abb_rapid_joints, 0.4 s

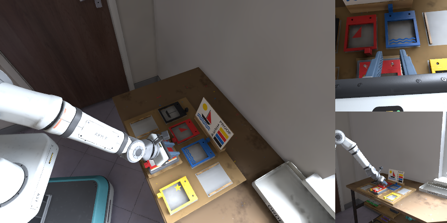R joints -4 36 112 -53 -17 37, 695 100 857, 64 28 -72, 40 -92 0, 33. Torso joints 437. Base. Camera 657 -212 1548, 3 59 -81, 100 -5 0
MoveAbsJ [-4.4,35.7,112.1,-52.8,-16.9,37.5], vmax, fine, tool0;
g_MoveTo 32.8;
Set_torso [436.7];
Set_base [0.0,0.0,0.0];

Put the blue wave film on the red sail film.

MoveAbsJ [-7.1,43.2,94.9,-93.1,-10.8,81.0], vmax, fine, tool0;
Set_base [-0.2,0.0,0.0];
